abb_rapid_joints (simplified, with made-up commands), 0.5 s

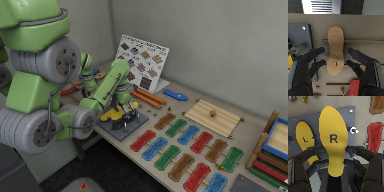R joints -21 -43 84 62 133 130 -109, 389 -81 78, 0 0 -100, -11 -99 0, 42, tips 18 -30 130, 18 28 130, -18 25 130, -18 -25 130. L joints -6 -25 36 102 120 148 36, 369 167 42, 0 0 -100, 0 100 0, 55, tips 19 35 146, 18 -35 146, -18 -36 146, -18 36 146. Torso joints 735. Base. Camera -74 -647 709, 59 55 -59, 67 -74 -1
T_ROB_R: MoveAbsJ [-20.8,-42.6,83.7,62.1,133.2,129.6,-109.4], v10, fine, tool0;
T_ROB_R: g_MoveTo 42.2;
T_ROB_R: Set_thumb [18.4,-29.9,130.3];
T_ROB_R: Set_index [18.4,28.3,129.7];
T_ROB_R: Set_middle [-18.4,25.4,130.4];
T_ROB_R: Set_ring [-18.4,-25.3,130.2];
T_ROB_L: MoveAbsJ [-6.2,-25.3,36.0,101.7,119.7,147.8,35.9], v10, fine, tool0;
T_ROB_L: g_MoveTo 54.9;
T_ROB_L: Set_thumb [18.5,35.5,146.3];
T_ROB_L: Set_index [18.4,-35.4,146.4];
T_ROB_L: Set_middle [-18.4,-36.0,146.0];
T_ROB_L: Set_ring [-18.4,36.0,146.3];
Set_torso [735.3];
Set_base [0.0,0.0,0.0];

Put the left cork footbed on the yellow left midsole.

T_ROB_R: MoveAbsJ [-21.7,-42.1,80.3,62.0,136.1,124.9,-111.9], v50, fine, tool0;
T_ROB_R: g_MoveTo 27.4;
T_ROB_R: Set_thumb [18.4,-26.9,129.3];
T_ROB_R: Set_index [18.4,23.4,128.7];
T_ROB_R: Set_middle [-18.4,21.4,129.5];
T_ROB_R: Set_ring [-18.4,-21.3,128.2];
T_ROB_L: MoveAbsJ [-6.2,-25.3,35.9,101.8,119.8,147.7,36.0], v10, fine, tool0;
T_ROB_L: g_MoveTo 55.0;
T_ROB_L: Set_thumb [18.5,35.7,146.3];
T_ROB_L: Set_index [18.4,-35.8,146.4];
T_ROB_L: Set_middle [-18.4,-36.5,146.0];
T_ROB_L: Set_ring [-18.4,36.7,146.4];
Set_base [0.1,-0.1,0.0];
